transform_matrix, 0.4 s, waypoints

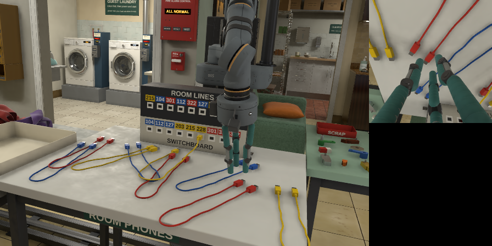R 608 178 61, -17 7 -98, 73 -66 -17, 30. Base. Camera 1434 292 396, -92 -30 -26, -32 94 5
matrix: 0.658 0.734 -0.168 0.608 0.750 -0.658 0.066 0.178 -0.062 -0.169 -0.984 0.061; gripper: 0.030
base: 0.000 0.000 0.000

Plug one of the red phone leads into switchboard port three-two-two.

matrix: 0.785 0.598 -0.161 0.611 0.615 -0.783 0.091 0.171 -0.072 -0.171 -0.983 0.019
